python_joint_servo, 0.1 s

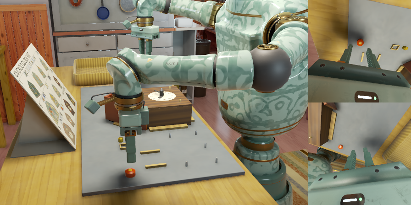R joints 112 60 -92 125 -118 116 -10, 400 -248 175, 0 -1 -100, 60 -80 1, 23. L joints 96 52 -91 83 121 -105 -120, 552 343 78, 0 0 -100, -8 -100 0, 42. Torso joints 295. Base. Camera 641 1027 475, -20 -91 -36, -98 21 -1
right.servo_j([1.953, 1.043, -1.599, 2.181, -2.058, 2.019, -0.178])
right.gripper.move(0.023)
left.servo_j([1.668, 0.902, -1.580, 1.452, 2.120, -1.831, -2.096])
left.gripper.move(0.042)
torso.move(0.295)
base.move(0.000, 0.000, 0.000)

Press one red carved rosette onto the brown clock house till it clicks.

left.servo_j([1.637, 0.898, -1.575, 1.445, 2.086, -1.799, -2.116])
